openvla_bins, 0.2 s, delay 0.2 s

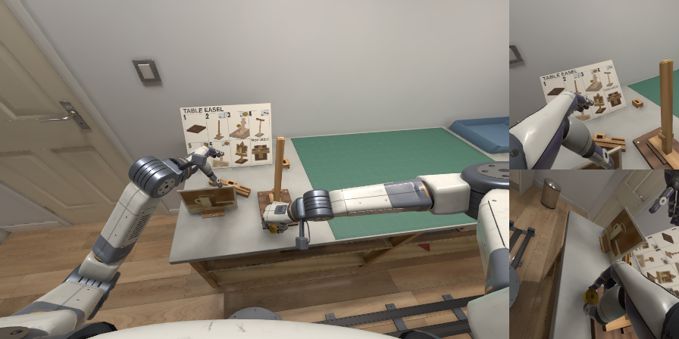R 64 211 606, 0 68 74, -93 -26 24, 15, tips 15 24 124, 15 64 126, 7 45 64, -10 42 56, -22 41 51. L -116 -4 562, 48 39 78, 8 87 -48, 96, tips 15 12 123, 21 -106 124, 4 -106 125, -13 -107 122, -28 -104 102. Base. Camera 628, 0 -69 -72

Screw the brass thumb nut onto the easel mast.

134 113 126 127 149 150 0 128 128 128 128 128 128 128 128 128 128 128 128 128 128 128 128 128 128 128 128 128 255 128 128 128 128 128 128 128 128 128 128 128 128 128 128 128 128 128 128
